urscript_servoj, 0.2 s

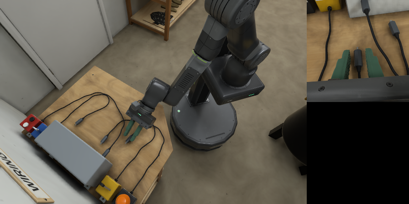R joints 74 48 99 -40 -25 -155, 251 -620 31, 48 -66 -57, -81 -59 0, 26. Torso joints 438. Base. Camera 508 -586 733, -47 13 -87, 28 96 -1
servoj([1.2880, 0.8294, 1.7285, -0.6952, -0.4435, -2.6981])
rq_move(195)
set_torso([0.438])
set_base([0.000, 0.000, 0.0000])

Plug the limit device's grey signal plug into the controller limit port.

servoj([1.2817, 0.8610, 1.7170, -0.6561, -0.4571, -2.7363])
set_base([0.000, 0.000, -0.0003])
